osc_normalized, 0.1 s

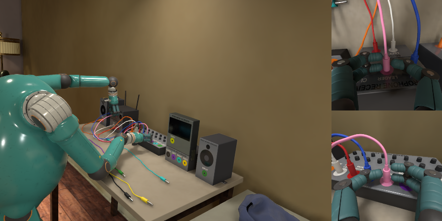R 655 42 72, 96 25 -12, 26 -96 5, 15, tips 0 -16 129, 12 15 131, -12 15 131. L 602 367 120, 12 7 -99, 9 99 8, 14, tips 0 16 129, 12 -15 131, -12 -15 131. Base. Camera -238 -1085 554, 66 72 -22, 75 -65 9

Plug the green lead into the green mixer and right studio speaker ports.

[-0.055, -0.011, 0.017, -0.007, 0.006, 0.007, 0.79, 0.000, 0.000, 0.000, 0.000, 0.000, 0.000, 0.000, 0.000, 0.000, -0.018, -0.003, 0.041, -0.007, 0.000, 0.014, 0.79, 0.000, 0.000, 0.000, 0.000, 0.000, 0.000, 0.000, 0.000, 0.000, 0.000, 0.000, 0.000]
